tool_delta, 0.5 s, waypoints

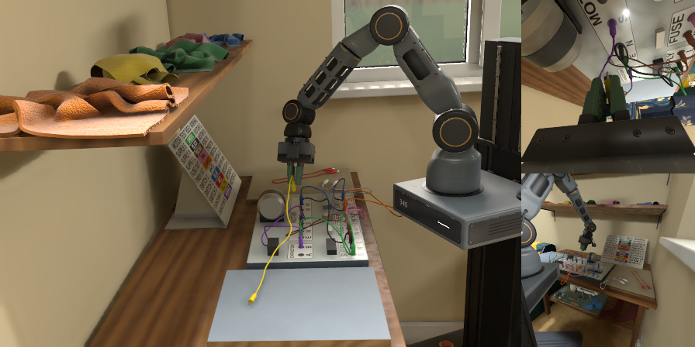R 62 510 1505, -13 92 -36, 96 2 -28, 10. Base. Camera 676, -2 31 95, 100 6 0

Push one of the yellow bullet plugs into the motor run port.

R577507537503479515490 B500500500
